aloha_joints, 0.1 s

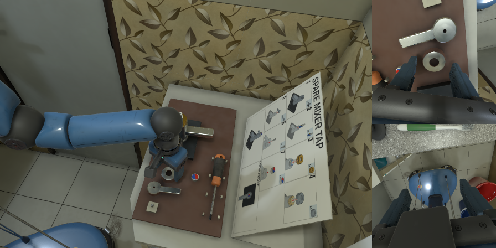R joints -20 9 105 0 -113 20, 454 -81 141, 0 0 -100, 0 -100 0, 94. L joints 12 10 86 0 -96 50, 492 308 53, 0 0 -100, -89 46 0, 62. Torso joints 803. Base. Camera 583 -70 786, -7 60 -80, 99 16 3
[0.218, 0.182, 1.501, -0.004, -1.683, 0.874, 0.66, -0.345, 0.149, 1.825, 0.000, -1.975, 0.345, 1.00, 0.803, 0.000, 0.000, 0.000]

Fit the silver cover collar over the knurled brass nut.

[0.218, 0.184, 1.470, -0.003, -1.653, 0.872, 0.66, -0.345, 0.150, 1.824, 0.000, -1.975, 0.345, 1.00, 0.803, 0.000, 0.000, 0.000]
